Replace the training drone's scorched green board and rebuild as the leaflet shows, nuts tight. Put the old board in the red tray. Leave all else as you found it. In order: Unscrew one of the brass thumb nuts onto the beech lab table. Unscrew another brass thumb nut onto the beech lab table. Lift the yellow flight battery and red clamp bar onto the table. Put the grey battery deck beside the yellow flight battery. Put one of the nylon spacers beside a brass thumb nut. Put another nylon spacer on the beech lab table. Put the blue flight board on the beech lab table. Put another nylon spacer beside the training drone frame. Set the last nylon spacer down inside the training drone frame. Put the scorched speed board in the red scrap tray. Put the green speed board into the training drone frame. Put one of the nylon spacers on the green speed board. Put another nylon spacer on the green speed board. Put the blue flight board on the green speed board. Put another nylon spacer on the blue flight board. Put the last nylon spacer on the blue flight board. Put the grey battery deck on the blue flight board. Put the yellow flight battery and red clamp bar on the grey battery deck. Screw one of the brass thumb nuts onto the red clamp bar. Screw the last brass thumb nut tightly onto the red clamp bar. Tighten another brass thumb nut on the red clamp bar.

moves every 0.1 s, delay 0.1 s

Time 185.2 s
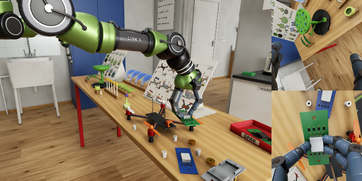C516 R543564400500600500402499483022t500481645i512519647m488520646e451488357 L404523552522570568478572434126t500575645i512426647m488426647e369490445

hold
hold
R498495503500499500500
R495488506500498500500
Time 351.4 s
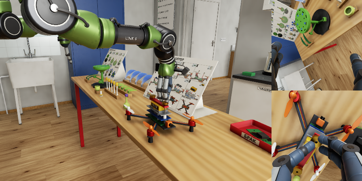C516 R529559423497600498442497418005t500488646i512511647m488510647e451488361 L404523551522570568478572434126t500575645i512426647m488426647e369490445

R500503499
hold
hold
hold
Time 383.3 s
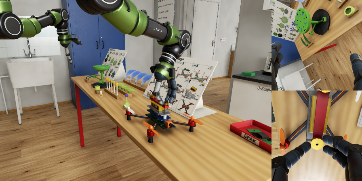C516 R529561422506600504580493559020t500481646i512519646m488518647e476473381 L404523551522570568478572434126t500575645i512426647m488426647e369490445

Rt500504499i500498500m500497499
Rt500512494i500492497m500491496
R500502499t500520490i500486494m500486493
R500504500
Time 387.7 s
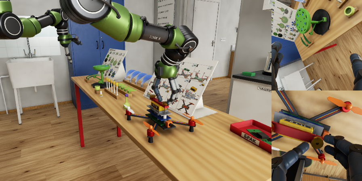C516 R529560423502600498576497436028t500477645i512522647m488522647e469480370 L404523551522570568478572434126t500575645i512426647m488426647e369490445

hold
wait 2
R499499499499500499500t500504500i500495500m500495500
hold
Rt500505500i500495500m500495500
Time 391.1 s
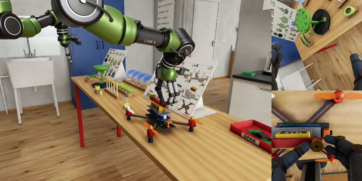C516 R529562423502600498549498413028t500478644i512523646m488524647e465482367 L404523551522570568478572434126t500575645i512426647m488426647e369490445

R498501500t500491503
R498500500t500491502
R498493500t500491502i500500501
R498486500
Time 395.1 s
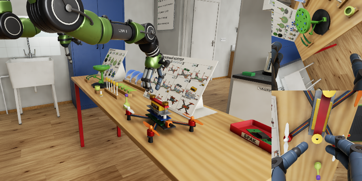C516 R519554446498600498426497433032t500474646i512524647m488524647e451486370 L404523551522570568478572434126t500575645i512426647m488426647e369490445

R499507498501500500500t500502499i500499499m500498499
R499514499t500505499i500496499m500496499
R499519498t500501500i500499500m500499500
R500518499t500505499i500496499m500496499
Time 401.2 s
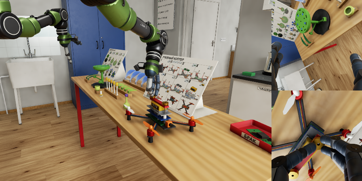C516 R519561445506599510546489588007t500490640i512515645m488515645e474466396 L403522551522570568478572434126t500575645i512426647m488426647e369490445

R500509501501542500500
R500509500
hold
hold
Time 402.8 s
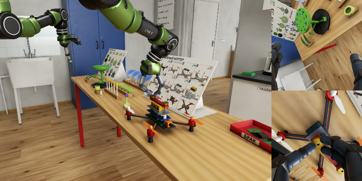C516 R518561446507600498598493482007t500490640i512514645m488514645e475470389 L403523551522570568478572434126t500575645i512426647m488426647e369490445

hold
R501509498
hold
R501509498500503500500
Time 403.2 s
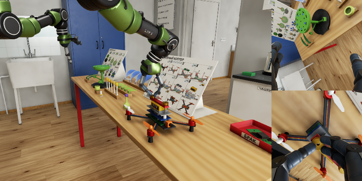C516 R518561446507600498598493479007t500490640i512514645m488514645e475470388 L403523551522570568478572434126t500575645i512426647m488426647e369490445

R501509498501512501500
R501509498501524502500
R502509498502538504500
R502509498502549504500
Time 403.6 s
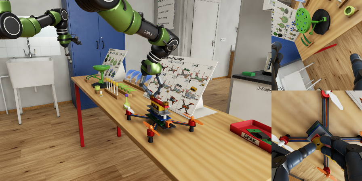C516 R518561446506600498594494467007t500490640i512514645m488514645e474471387 L403523551522570568478572434126t500575645i512426647m488426647e369490445

R502509498502555504500
R501509498502555503500
R500509497501542502500
R500509496500527501500
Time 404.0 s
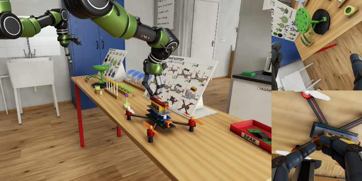C516 R519561447502600499566498425007t500490640i512513645m488517645e470476381 L403523551522570568478572434126t500575645i512426647m488426647e369490445

hold
R498509495
hold
hold
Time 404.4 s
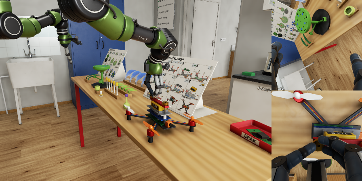C516 R519561447501600499554499416007t500490640i512511645m488517645e467479378 L404523551522570568478572434126t500575645i512426647m488426647e369490445

hold
hold
R498508495t500521489i500482490m500476490
R498506495t500510497i500492496m500486496
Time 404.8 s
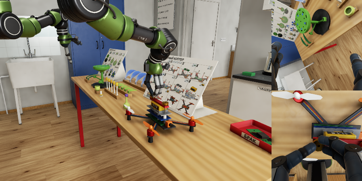C516 R519561447501600499553499415007t500490640i512511645m488517645e467479378 L404523551522570568478572434126t500575645i512426647m488426647e369490445

R498502495t500494503i500505500m500499500
R497498494t500487506i500510502m500505502
R497497495500496500500t500486505i500512502
R497497496500490500500t500485505m500505501
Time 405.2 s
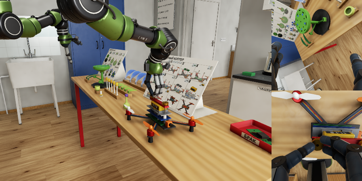C516 R519561446501600499553499415016t500485643i512517646m488519646e466479377 L404523551522570568478572434126t500575645i512426647m488426647e369490445

R498496498500482500500t500490503i500503501m500502500
R499497499500478500500t500498501
R499500499500479500500t500503499
R499503500500484500500
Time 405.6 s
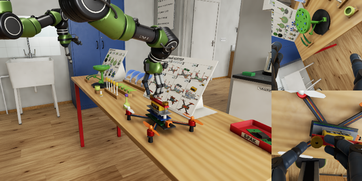C516 R519560446501600499566498425031t500474647i512522647m488522647e467479378 L404523551522570568478572434126t500575645i512426647m488426647e369490445

R499503499500490500500
hold
hold
hold
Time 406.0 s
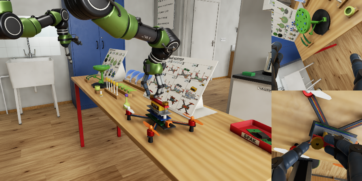C516 R519561446501600499575498433028t500477645i512522647m488522647e469477380 L404523551522570568478572434126t500575645i512426647m488426647e369490445

hold
R500500499t500504500i500495500m500496500
R500500500t500505500i500494500m500495500
Rt500505500i500494500m500495500
Rt500505500i500495500m500495500
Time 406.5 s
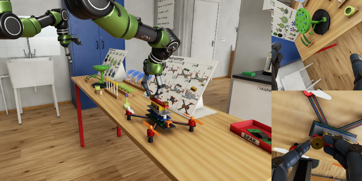C516 R519561446501600499575498433021t500481645i512518647m488518647e470477380 L404523551522570568478572434126t500575645i512426647m488426647e369490445

Rt500505498i500495498m500496499
R500500499t500513494i500488495m500490496
R500502499t500518491i500484493m500486494
R500504499
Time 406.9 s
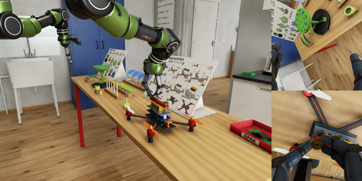C516 R519561446501600499575498433015t500483645i512516647m488515646e470477381 L404523551522570568478572434126t500575645i512426647m488426647e369490445

R500507498499501500500t500511496i500490496m500489496
R499510498499504500500m500492497
R499510498499512500500i500491497m500491497
R499510498500522500500t500509497i500490496m500490496
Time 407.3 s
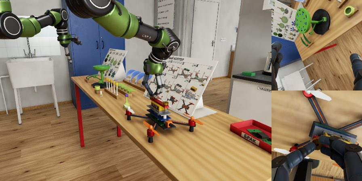C516 R519561446501600499574498432007t500489642i512512645m488514645e470476381 L403523551522570568478572434126t500575645i512426647m488426647e369490445

R500510498500529500500t500510496i500489496m500489496
R500510498500532500500
R499510497499525500500t500511496i500488495m500487495
R498510496499516500500i500488495m500485495
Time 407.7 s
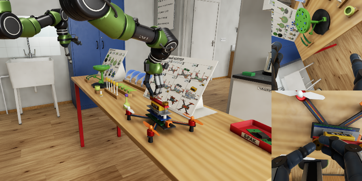C516 R519561447501600499557499418007t500490641i512512645m488516646e467478378 L403523551522570568478572434126t500575645i512426647m488426647e369490445

R498510496t500508498i500492496m500488496
Rt500504500i500495498m500491498
Rt500499502i500499500m500494499
Rt500497502i500501500m500496499
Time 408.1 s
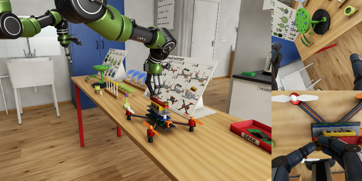C516 R520561447501600499546498411007t500490641i512511645m488517646e465480377 L404523551522570568478572434126t500575645i512426647m488426647e369490445

Rt500498502m500497499
Rt500499501i500501500m500498500
Rt500499500m500500501
Rt500497500i500502500m500501500
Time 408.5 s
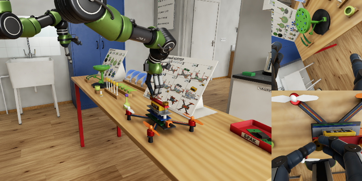C516 R520561447501600499545498411008t500490641i512511645m488518646e465480377 L404523551522570568478572434126t500575645i512426647m488426647e369490445

Rt500496501i500504501m500503500
Rt500495502i500506501m500503500
Rt500481505i500521502m500512500
Rt500472506i500528503m500514500
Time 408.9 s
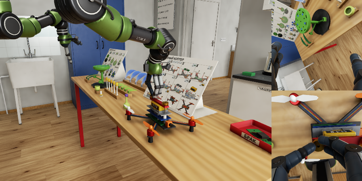C516 R520561447502600499545498411010t500489640i512511644m488521646e465480377 L404523551522570568478572434126t500575645i512426647m488426647e369490445

Rt500468505i500528502m500510500
Rt500487502i500513501
Rt500501500m500505501
Rm500505501
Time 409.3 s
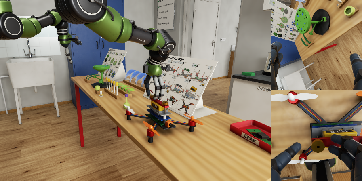C516 R519563446501600498545497411056t500460646i512536646m488530646e465480377 L404523551522570568478572434126t500575645i512426647m488426647e369490445

Rm500506501
Rt500502500i500501501
Ri500500501m500506501
R499501497
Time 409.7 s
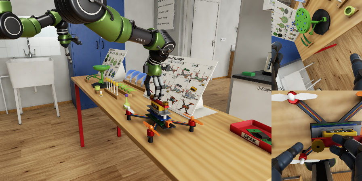C516 R519563446502600498545497411052t500465646i512536646m488533646e465480377 L404523551522570568478572434126t500575645i512426647m488426647e369490445

R499499497i500499501
R499493497m500503501
R499485498i500498500
R499474499m500498500
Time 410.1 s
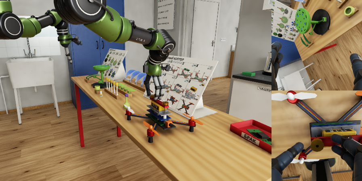C516 R519562446501600498545497411053t500466646i512536647m488537647e465480376 L404523551522570568478572434126t500575645i512426647m488426647e369490445

R498465497i500498500m500497500
R489460485500501500500m500496500
R480457470i500499500
R471457458500502501500
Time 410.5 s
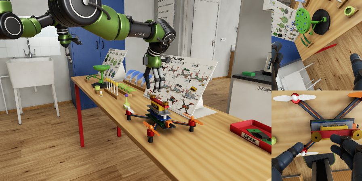C516 R518552444501600498544498410051t500466646i512534647m488534647e462482374 L404523551522570568478572434126t500575645i512426647m488426647e369490445

R467458452500502501500
R467463452500502501500
R470469457
R476477465
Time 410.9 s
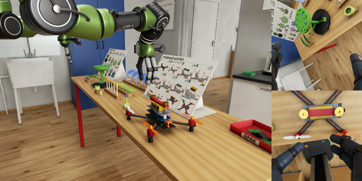C516 R509540431501600499543498410050t500466646i512533647m488533647e450487362 L404523551522570568478572434126t500575645i512426647m488426647e369490445

R482484475499501500500
R489490484
hold
hold
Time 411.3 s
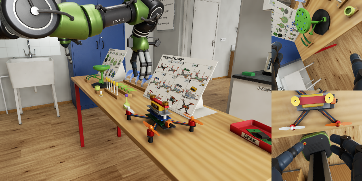C516 R503535424501600498542498409050t500466646i512533647m488533647e443489356 L404523551522570568478572434126t500575645i512426647m488426647e369490445

hold
hold
hold
hold
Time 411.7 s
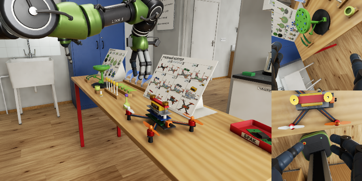C516 R503535423501600498542498409050t500466646i512533647m488533647e442489356 L404523551522570568478572434126t500575645i512426647m488426647e369490445

hold
hold
R500500499
hold
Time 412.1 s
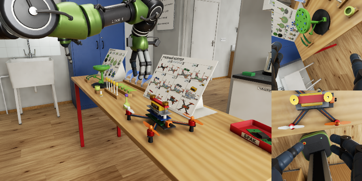C516 R503535423501600498542498409050t500466646i512533647m488533647e442489356 L404523551522570568478572434126t500575645i512426647m488426647e369490445

done
